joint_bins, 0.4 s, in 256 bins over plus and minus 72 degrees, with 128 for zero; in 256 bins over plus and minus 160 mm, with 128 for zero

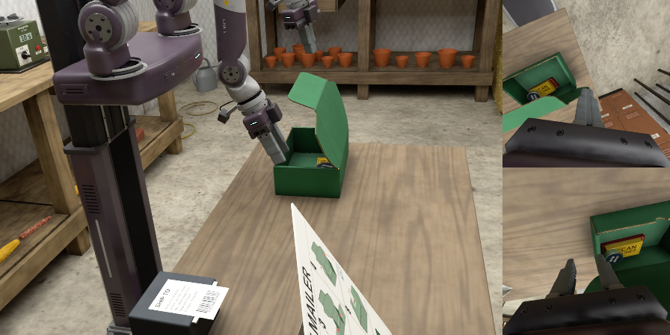R joints -5 30 40 112 -2 -26 6, 416 -152 132, 40 5 -91, -3 100 5, 40. L joints -6 31 -13 131 -21 21 -8, 440 179 293, 20 11 -97, 52 83 20, 0. Torso joints 827. Base. Camera 665 -1202 640, -26 85 -45, 96 25 -8

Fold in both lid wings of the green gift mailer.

138 128 110 125 121 172 126 0 140 139 130 118 151 134 130 0 130 128 128 128
